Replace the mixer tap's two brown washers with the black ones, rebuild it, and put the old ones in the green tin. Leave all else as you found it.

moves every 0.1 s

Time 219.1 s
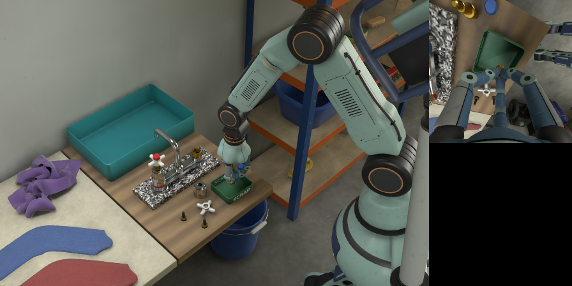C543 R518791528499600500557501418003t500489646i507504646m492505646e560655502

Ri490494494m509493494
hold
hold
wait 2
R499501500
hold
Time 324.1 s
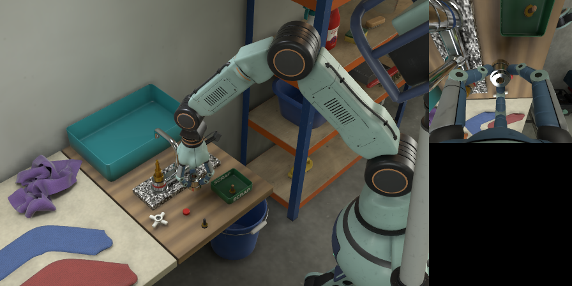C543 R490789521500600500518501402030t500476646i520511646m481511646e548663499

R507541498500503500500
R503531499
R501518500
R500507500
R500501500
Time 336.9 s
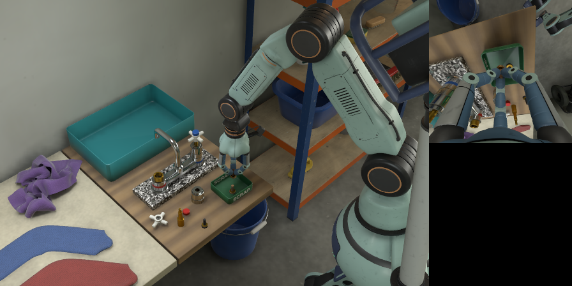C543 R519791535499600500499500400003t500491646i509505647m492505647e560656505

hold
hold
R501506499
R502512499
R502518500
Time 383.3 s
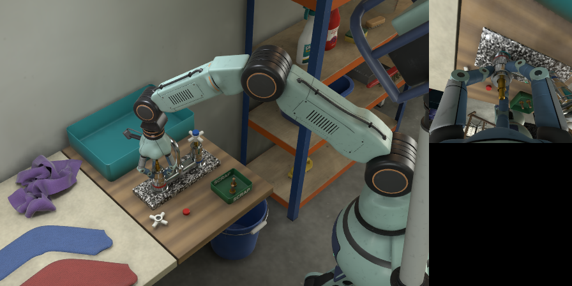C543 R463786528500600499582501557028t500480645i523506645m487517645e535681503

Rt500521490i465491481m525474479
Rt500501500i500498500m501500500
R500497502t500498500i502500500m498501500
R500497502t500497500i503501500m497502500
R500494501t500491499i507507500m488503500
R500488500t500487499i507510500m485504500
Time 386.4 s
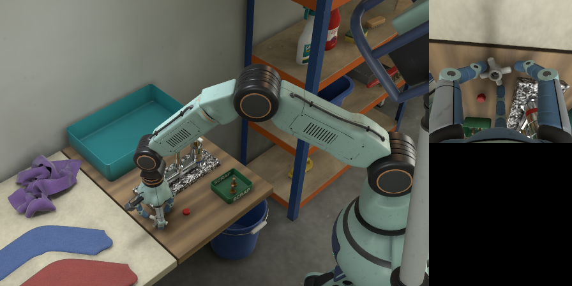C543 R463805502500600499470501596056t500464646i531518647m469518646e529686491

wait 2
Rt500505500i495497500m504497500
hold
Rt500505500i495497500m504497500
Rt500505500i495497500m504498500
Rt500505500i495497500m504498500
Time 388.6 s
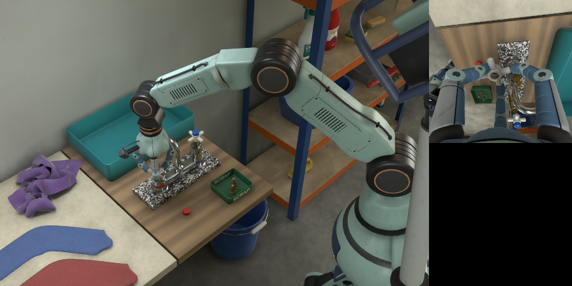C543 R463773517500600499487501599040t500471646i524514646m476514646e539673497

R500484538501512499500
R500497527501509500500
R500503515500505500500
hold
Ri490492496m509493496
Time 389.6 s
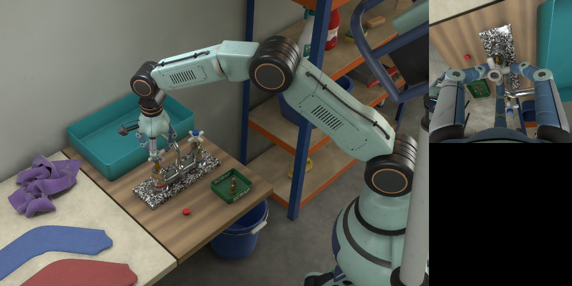C543 R463769531501600500503500600040t500471646i524513646m476514646e539675503

R500511500
R500511500
R500509500
R500507500
Ri491492497
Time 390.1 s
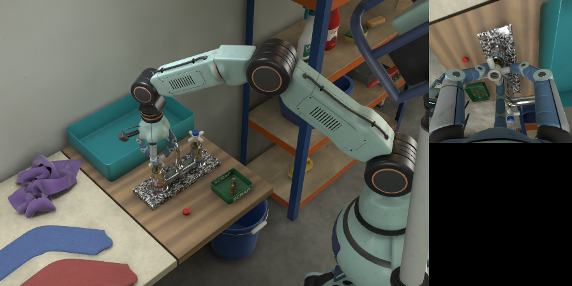C543 R463774531501600500503500600040t500471646i524513646m476514646e538677503

hold
hold
Rt500507498i493494498m506495498
Rt500502499i497498499m502498499
R500500500t500499500i501501500m499501500
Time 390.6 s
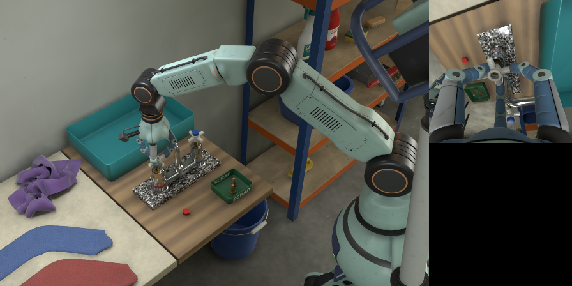C543 R463774532500600500503500600041t500471647i525513647m476514646e538677503

R500498500t500497500i503502500m497502500
R500491500t500497500i503502500m497502500
R501484499
R505481495i502501500
R510483489t500499500m499500500
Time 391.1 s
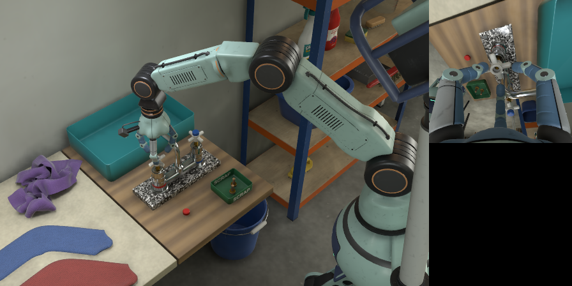C543 R464768531501600500503500600049t500467647i528516647m472516646e540674502

R519491477i501501500
R527501467m499500501
R530514464
R529526466m499501500
R524537472
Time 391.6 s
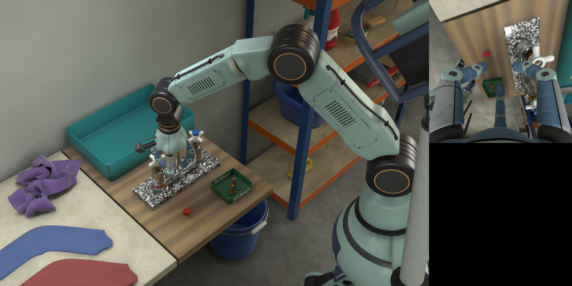C543 R477772515500600500503500600051t500466647i529516647m471516647e548663494

R518543477
R512547485
R508548490
R505538495
R502527498
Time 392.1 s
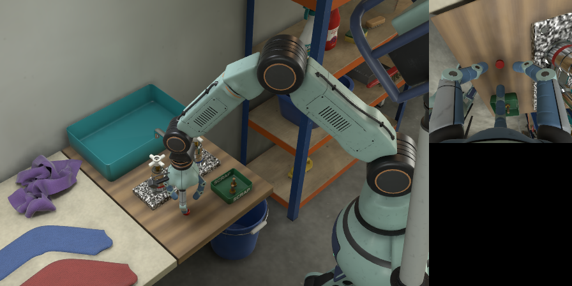C543 R483794507501600500503500600051t500466647i529516647m471517646e541669493

R501514499
R500504500
hold
hold
R500507500t500505500i495497500m504498500
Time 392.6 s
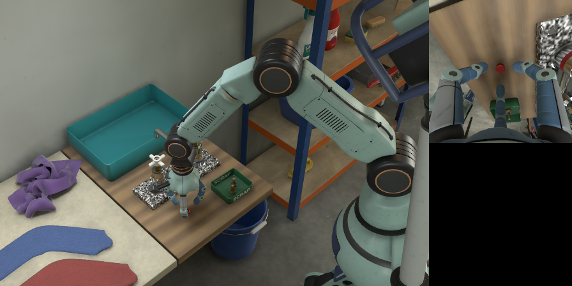C543 R483799507501600500503500600051t500466647i529516647m471517646e540671493

R501514500
R501514500t500505500i495498500m504498500
R500510500t500501500i498499499m500499500
R500506500t500504499i494497498m505497499
Rt500501500i499500500m502499500
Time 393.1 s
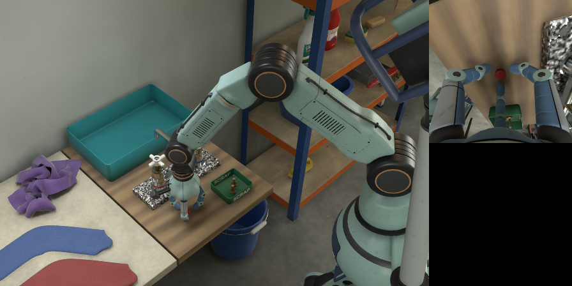C543 R483805507501600500503500600039t500472646i523513646m475514646e537674494

Rt500503499i497498499m503498499
Rt500499501i502501501m500500501
Rt500504501i497498501m503498501
hold
Rt500506500i496497500m504498500
Rt500506500i495497500m505497500
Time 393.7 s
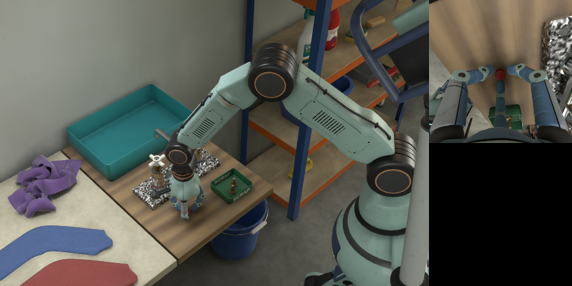C543 R483805507501600500503500600027t500479647i518510647m480511647e537674494

Rt500506500i495497500m505497500
Rt500506500i495497500m505497500
Rt500506500i495497500m505497500
Rt500502499i498499499m502499499
Rt500517491i479488486m521488487
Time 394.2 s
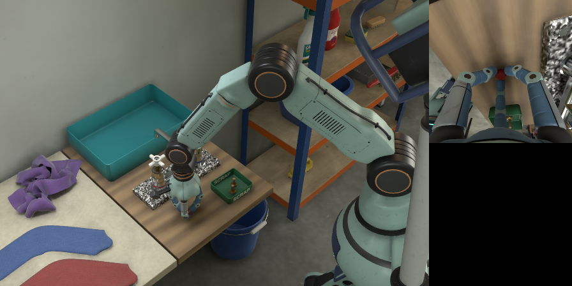C543 R483804507501600500503500600017t500485647i514508647m485509647e537674494

Rt500531478i463479466m537479467
R500499500t500539468i456475450m544474451
R500490500i457475452
R500479501t500536470i458475453
R498464503t500536471
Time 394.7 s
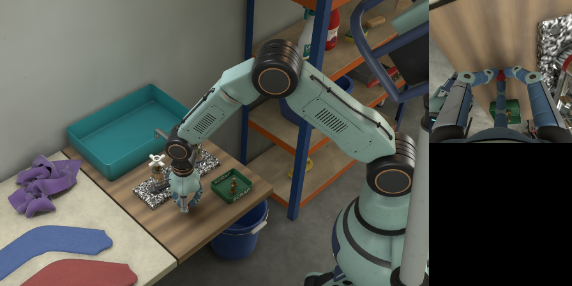C543 R483798507501600500503500600013t500487645i512508645m486509646e539672494

R495452506
R490448510
R486449515
R480453521
R475460526
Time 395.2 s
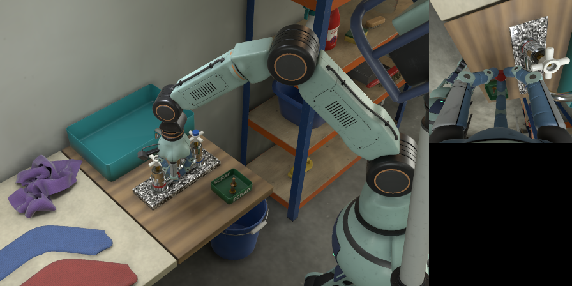C543 R476771515500600500503500600013t500487645i512508645m486509646e547663494

R469469531
R467481533
R474495528
R483505518
R492506508
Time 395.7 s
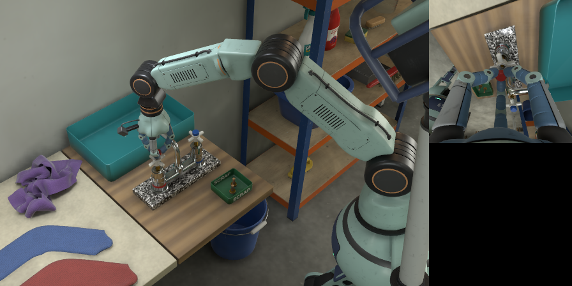C543 R463766529501600499503501600013t500487645i512508645m486509646e540673501

R497503502
hold
hold
R500505499
R499509499
R499510499
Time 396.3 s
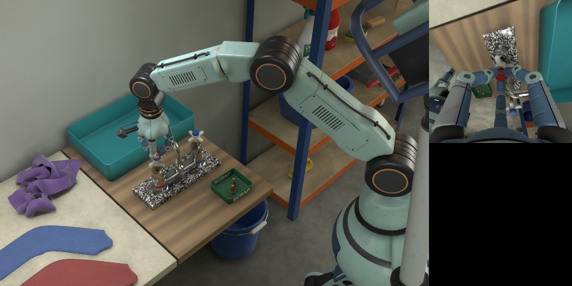C543 R463768529501600500503500600013t500487645i512508645m486509646e539674501

R499509500
R500509500
R501510500
R500514500
R500516500t500536471m542474454
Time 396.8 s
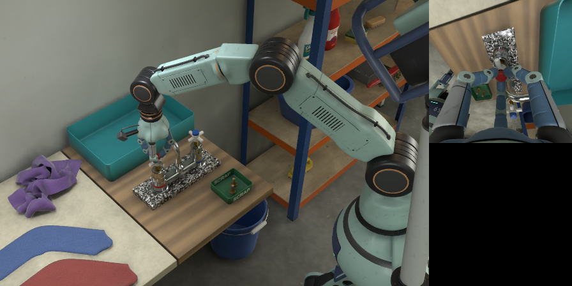C543 R462770528500600500503500600013t500488645i512507645m487510645e538675501

R500516500
hold
hold
R500509501
R500503501
R500500501
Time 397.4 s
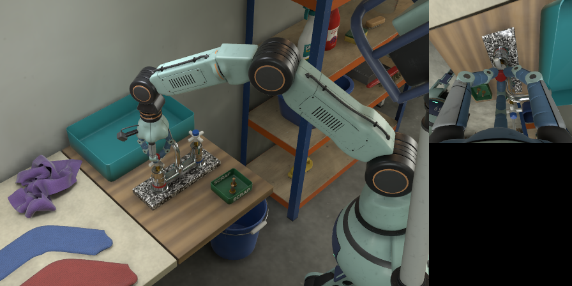C543 R462770528500600500503500600013t500487645i512507645m487509645e539675501

R501499501
R501498500
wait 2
Rt500521488i474485481m526484482
R500498500t500501500i499500500m501500500
R500497500t500498500i501501500m499501500
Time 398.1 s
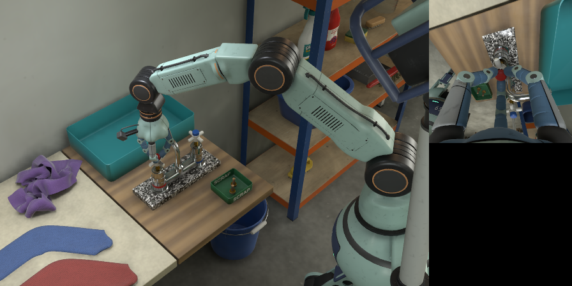C543 R463770528501600500503500600015t500486646i513508646m486510646e539675501

R500496500t500496499i503502499m497502499
R500492501t500490499i508505499m492504499
R501486500t500482500i515509500m484507500
R504476496t500486501i512507501m489505501
R508468492
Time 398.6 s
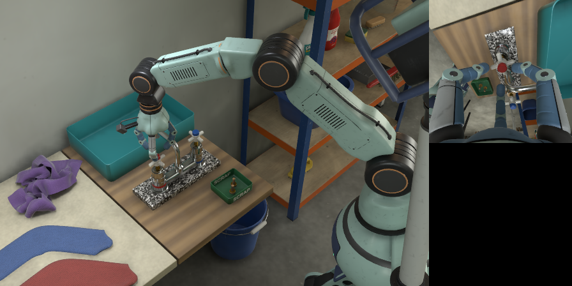C543 R464761527500600500503500600048t500468646i527516646m472517646e541672500

R515466485
R521468478
R526473473
R529477469
R530482469
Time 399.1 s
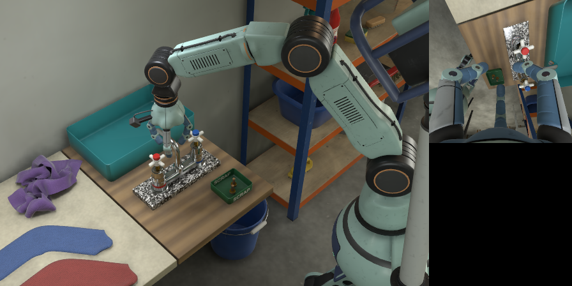C543 R476746514500600500503500600050t500467646i529517646m472517646e554657493

R529486470
R523491477
R515495484
R507499492
hold
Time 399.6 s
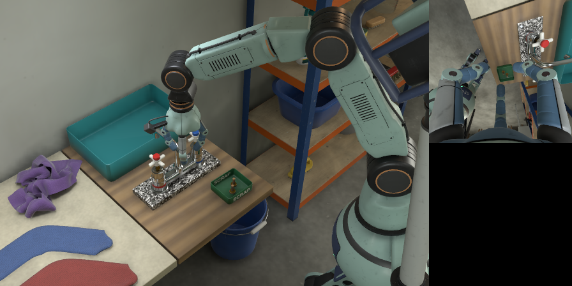C543 R485743505500600500503500600050t500467646i529517646m472517646e565649487

R500500500
hold
hold
hold
hold
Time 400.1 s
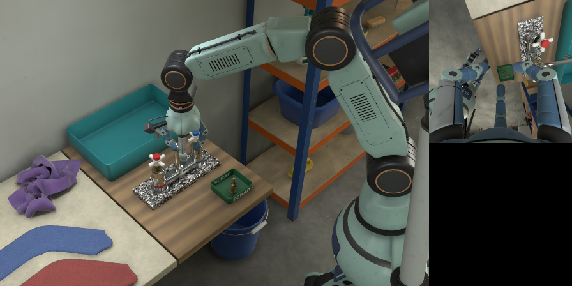C543 R485743505501600500503500600050t500467646i529517646m472517646e564649488

hold
hold
hold
hold
hold
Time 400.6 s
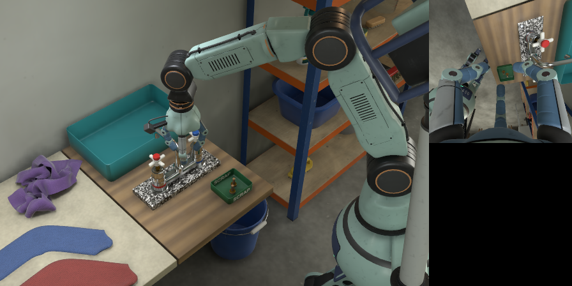C543 R485743505501600500503500600050t500467646i529517646m472517646e564649488

done
